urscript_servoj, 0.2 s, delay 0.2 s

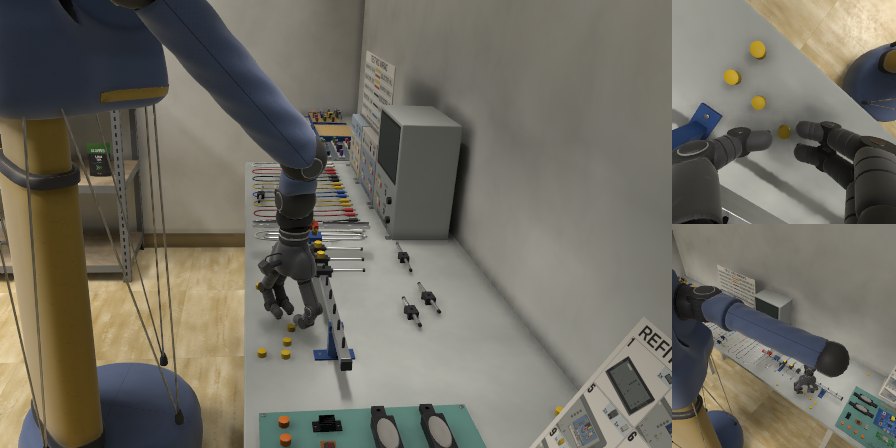R joints 87 120 -136 112 -44 -15 -15, 108 -748 28, -1 0 -100, -1 100 0, 25, tips 0 -25 158, 15 23 160, -15 23 160. Torso joints 903. Base. Camera -587 -1599 676, 64 67 -37, 74 -67 6
servoj([1.5133, 2.0917, -2.3673, 1.9600, -0.7614, -0.2649, -0.2699])
rq_move(213)
set_thumb([0.000, -0.025, 0.158])
set_index([0.015, 0.023, 0.160])
set_middle([-0.015, 0.023, 0.160])
set_torso([0.903])
set_base([0.000, 0.000, 0.0000])

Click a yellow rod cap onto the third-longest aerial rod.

servoj([1.5144, 2.0889, -2.3687, 1.9579, -0.7606, -0.2642, -0.2702])
rq_move(212)
set_base([0.000, 0.000, 0.0001])
